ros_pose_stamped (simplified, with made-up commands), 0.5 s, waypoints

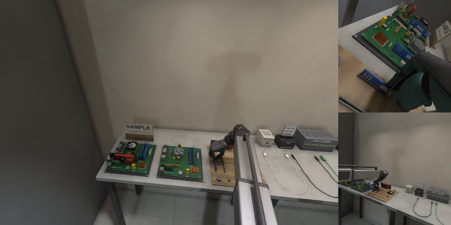R 744 -94 34, 0 0 -100, 9 100 0, 0, tips 15 42 120, 23 53 121, 6 54 122, -8 30 71, -16 31 62. Base. Camera 44 172 782, 85 1 -52, 2 -100 0
pose: {position: {x: 0.7439, y: -0.0944, z: 0.0338}, orientation: {x: 0.047, y: 0.999, z: -0.001, w: 0.001}}
gripper: {position: 0.0000}
thumb: {thumb_x: 0.0152, thumb_y: 0.0417, thumb_z: 0.1205}
index: {index_x: 0.0232, index_y: 0.0535, index_z: 0.1208}
middle: {middle_x: 0.0062, middle_y: 0.0535, middle_z: 0.1222}
ring: {ring_x: -0.0079, ring_y: 0.0296, ring_z: 0.0713}
little: {little_x: -0.0163, little_y: 0.0307, little_z: 0.0621}
base: {forward: 0.0000, left: 0.0000, turn_left: 0.000}

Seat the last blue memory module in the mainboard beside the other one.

pose: {position: {x: 0.7439, y: -0.0924, z: 0.0438}, orientation: {x: 0.048, y: 0.999, z: -0.002, w: 0.001}}
thumb: {thumb_x: 0.0262, thumb_y: 0.0895, thumb_z: 0.0785}
index: {index_x: 0.0167, index_y: 0.0247, index_z: 0.1038}
middle: {middle_x: 0.0029, middle_y: 0.0256, middle_z: 0.1015}
ring: {ring_x: -0.0078, ring_y: 0.0284, ring_z: 0.0651}
little: {little_x: -0.0163, little_y: 0.0305, little_z: 0.0585}
base: {forward: 0.0001, left: -0.0003, turn_left: -0.001}
